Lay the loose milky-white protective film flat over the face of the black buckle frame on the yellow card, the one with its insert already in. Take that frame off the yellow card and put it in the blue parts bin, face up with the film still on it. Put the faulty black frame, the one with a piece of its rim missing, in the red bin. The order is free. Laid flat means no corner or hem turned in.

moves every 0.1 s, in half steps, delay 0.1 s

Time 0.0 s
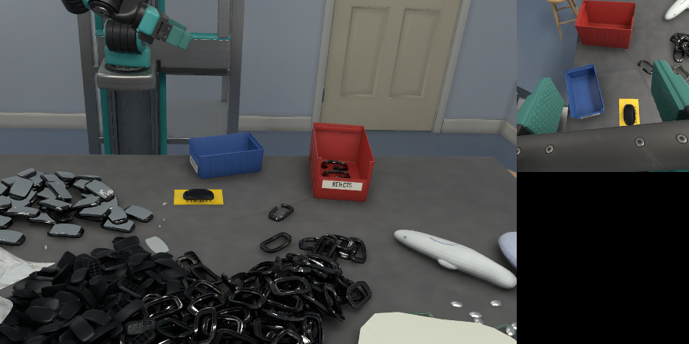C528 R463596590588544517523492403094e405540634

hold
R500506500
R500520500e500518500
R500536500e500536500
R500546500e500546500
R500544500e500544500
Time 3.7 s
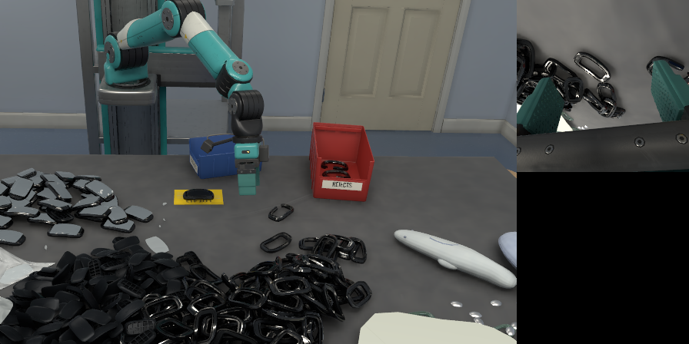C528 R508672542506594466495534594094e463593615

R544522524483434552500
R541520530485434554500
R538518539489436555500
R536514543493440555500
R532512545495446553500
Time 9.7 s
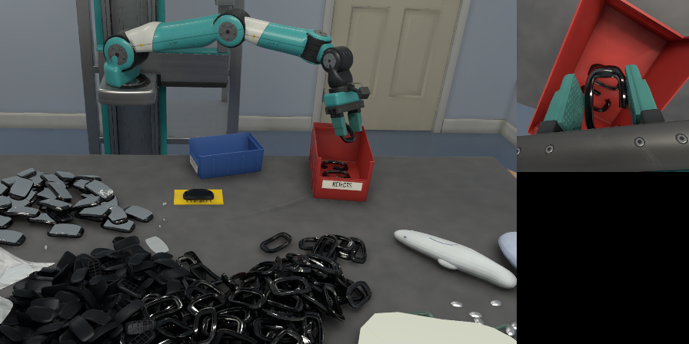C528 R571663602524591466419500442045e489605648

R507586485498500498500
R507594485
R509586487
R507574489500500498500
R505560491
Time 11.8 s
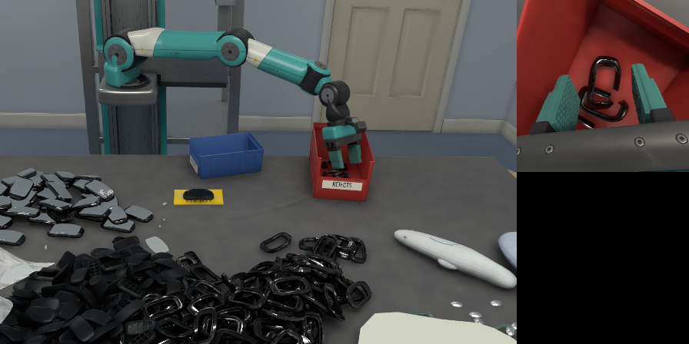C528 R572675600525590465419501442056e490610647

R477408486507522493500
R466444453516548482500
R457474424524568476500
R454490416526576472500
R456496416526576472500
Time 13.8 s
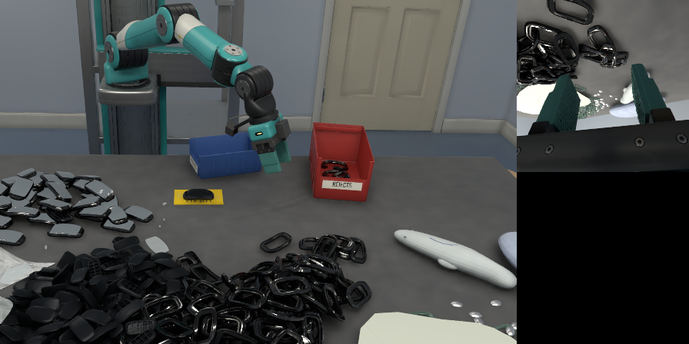C528 R518654538535592482550498587056e452592606

R430508464536574479500
R427510466538574476500
R429512470538574476500
R427514470538574478500
R425520475540574478500
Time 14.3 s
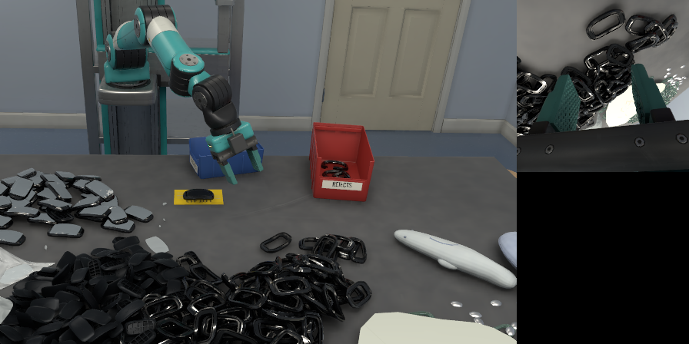C528 R501656530542590486586466539056e442592600

R426522479540572478500
R428526480542570478500
R428528482542570478500
R428530484544570478500
R429528488544568478500
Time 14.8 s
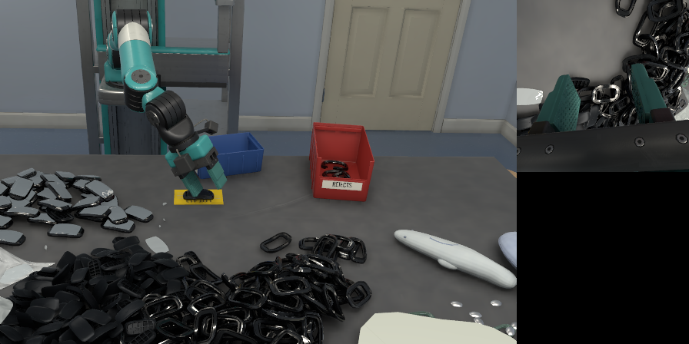C528 R480663524552585488575449458056e426595594

R425536489546568478500
R429536492546566478500
R427538495548568476500
R429538496546564476500
R434536498544560478500
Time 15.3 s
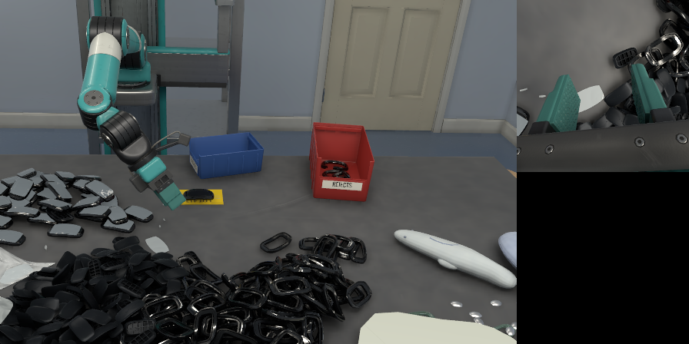C528 R461672521562578488522468408056e412600590

R442534497540552480500
R454526498533544483500
R464522499525534488500
R476514500517522492500
hold
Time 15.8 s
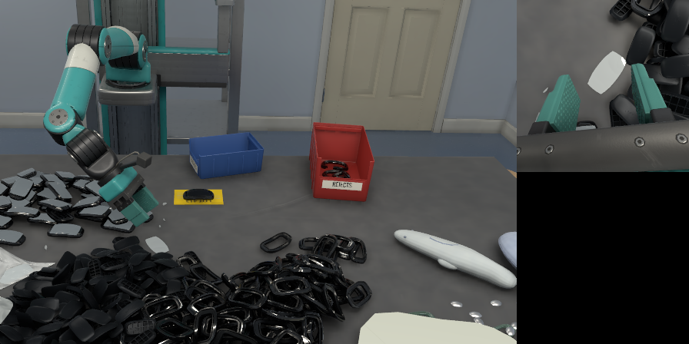C528 R448680521567572485480498402056e403605589

hold
hold
hold
R512512503500498500468
R523528508
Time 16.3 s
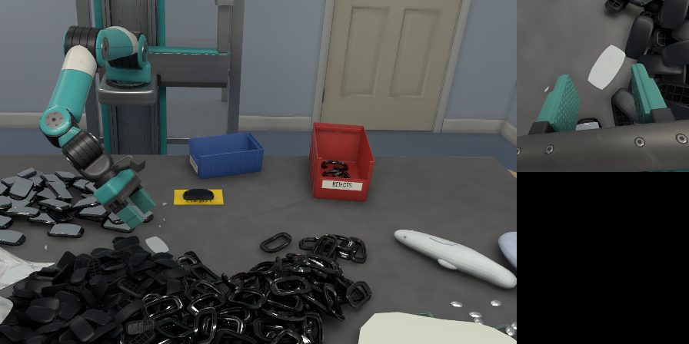C528 R448681521568572485478500402055e403605588

R529544509
R527548508
R518544504
R506534501
R498522500
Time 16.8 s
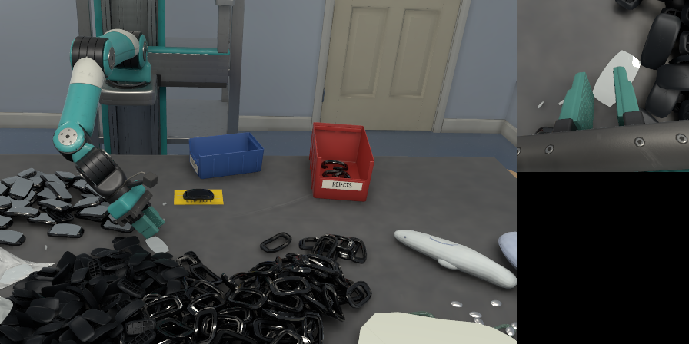C528 R453692522568572485479500402024e407611587

R494516501
R492508501
R490504503
R490500503
R490500501
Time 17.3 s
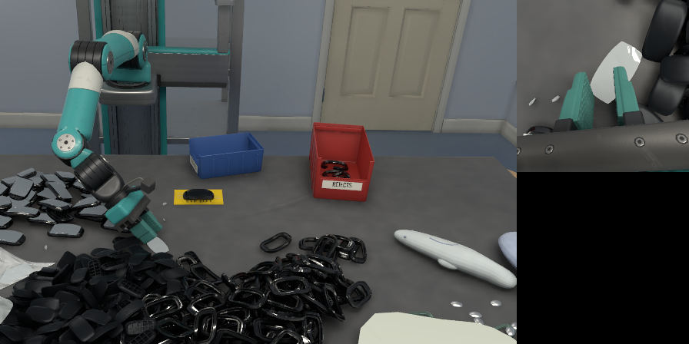C528 R452694523568572485479500402024e406613586

R494500501
hold
R504502500
hold
R504504500
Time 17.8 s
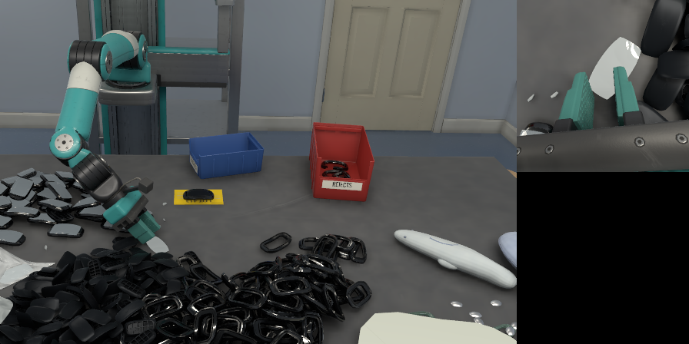C528 R451694523568572485479500402024e405613586

R502504500
R502508500
R502510500
hold
hold
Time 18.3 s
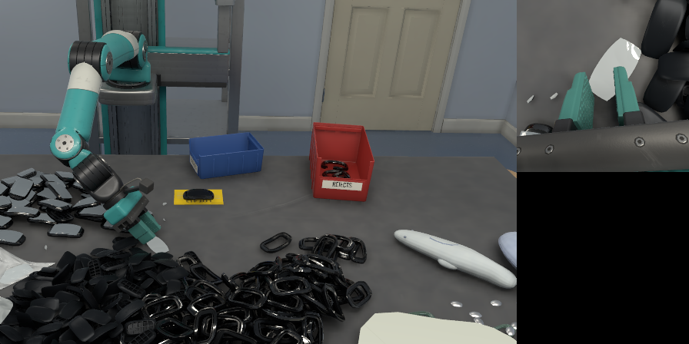C528 R451694523568572485479500402024e405613586

hold
hold
hold
hold
hold
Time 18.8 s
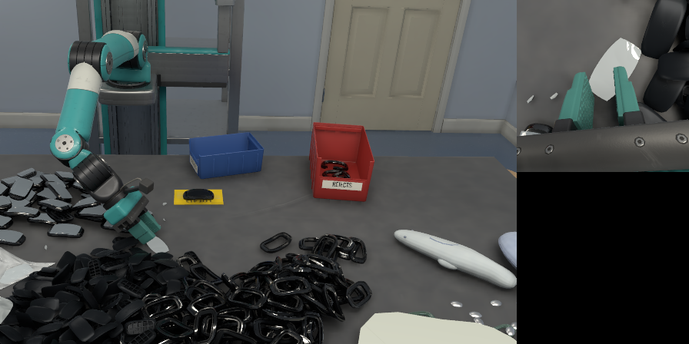C528 R451694523568572485479500402024e405613586

hold
hold
hold
hold
hold
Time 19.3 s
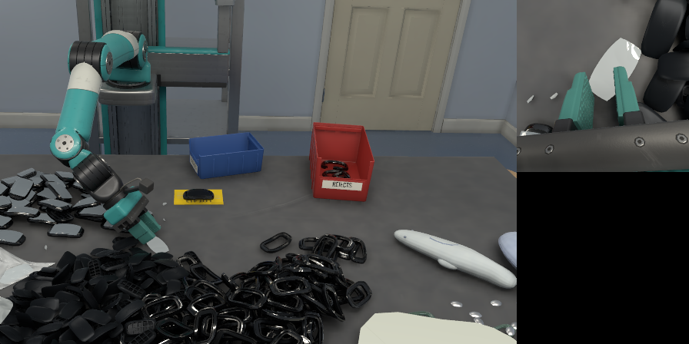C528 R451694523568572485479500402024e405613586

hold
hold
hold
hold
hold
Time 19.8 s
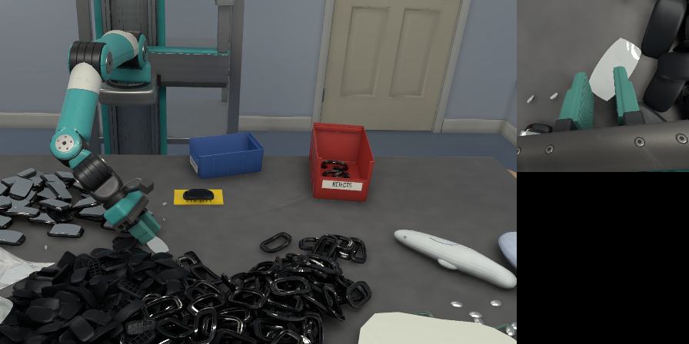C528 R451694523568572485479500402024e405613586

hold
hold
hold
hold
hold
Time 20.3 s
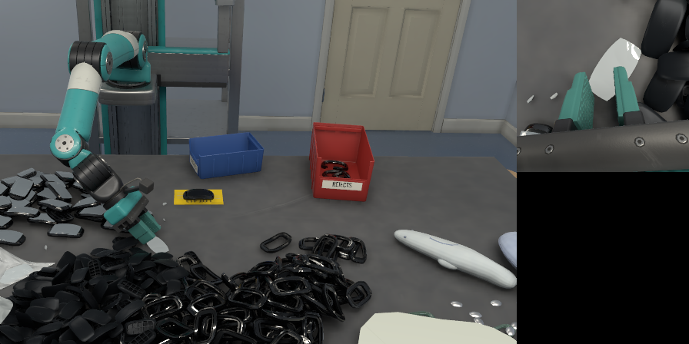C528 R451694523568572485479500402024e405613586

hold
hold
hold
hold
hold
hold
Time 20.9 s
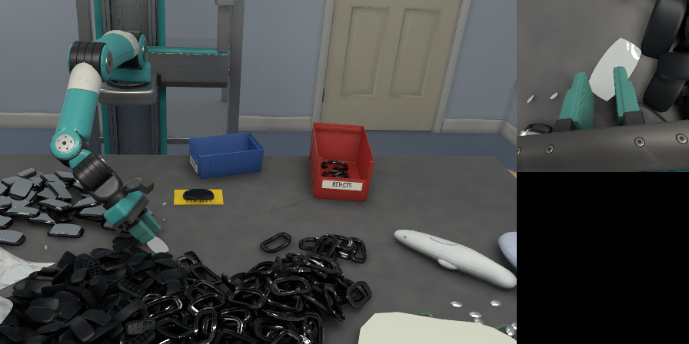C528 R451694523568572485479500402024e405613586

hold
hold
hold
hold
hold
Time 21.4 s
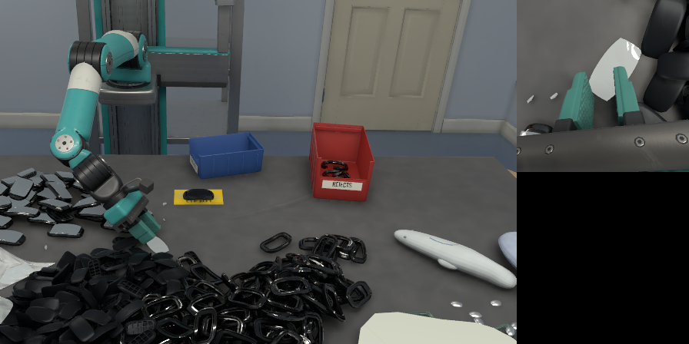C528 R451694523568572485479500402024e405613586

hold
hold
hold
hold
hold
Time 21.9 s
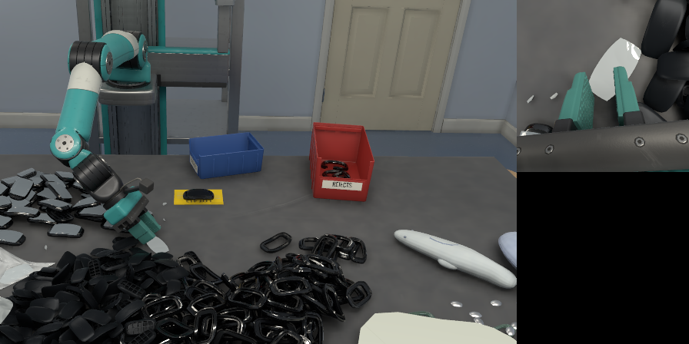C528 R451694523568572485479500402024e405613586

hold
hold
hold
hold
hold
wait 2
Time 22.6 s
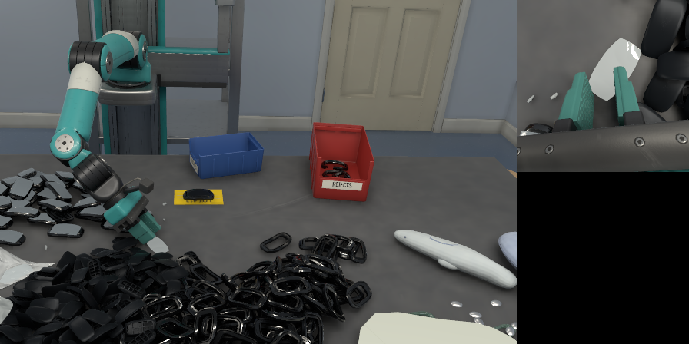C528 R451694523568572485479500402024e405613586

hold
hold
hold
hold
hold
hold
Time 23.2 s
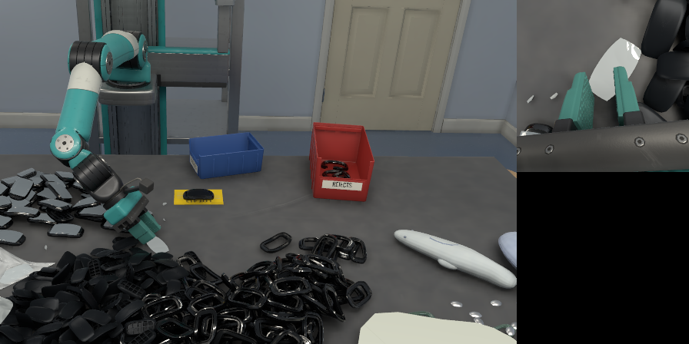C528 R451694523568572485479500402024e405613586

hold
hold
hold
hold
R502510500500500500475
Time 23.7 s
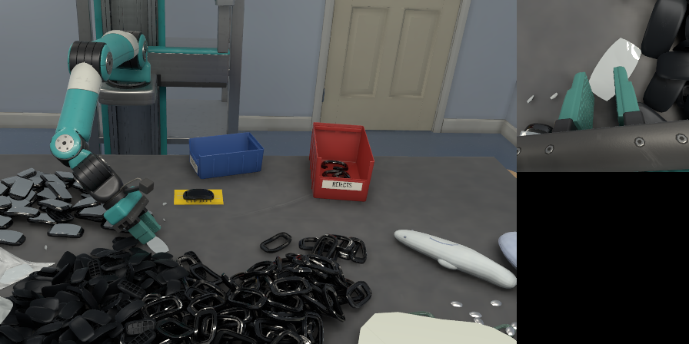C528 R451694523568572485479500402024e405613586

hold
hold
hold
hold
R502500500
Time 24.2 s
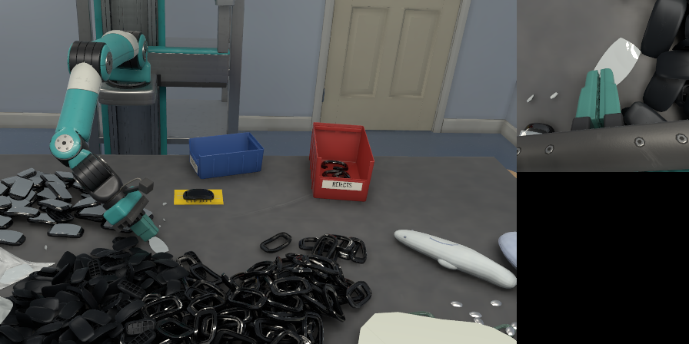C528 R451694523568572485479500402001e405613586

R502490500
R502480500
R500474500
R500472500
R500474502
